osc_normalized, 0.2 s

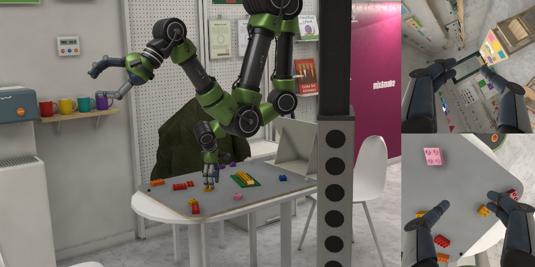R 371 -133 833, -3 4 -100, 9 100 3, 69, tips 0 -44 145, 12 42 147, -12 42 146. L 491 551 1322, 91 28 -29, -39 38 -84, 43, tips 0 30 145, 12 -29 146, -12 -29 146. Base. Camera -111 1639 1422, 28 -94 -20, -96 -28 -4

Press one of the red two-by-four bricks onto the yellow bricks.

[0.107, 0.233, -0.031, -0.019, -0.018, 0.226, -0.09, 0.000, 0.000, 0.000, 0.000, 0.000, 0.000, 0.000, 0.000, 0.000, 0.000, 0.000, 0.000, 0.000, 0.000, 0.000, 0.32, 0.000, 0.000, 0.000, 0.000, 0.000, 0.000, 0.000, 0.000, 0.000, 0.000, 0.000, 0.000]
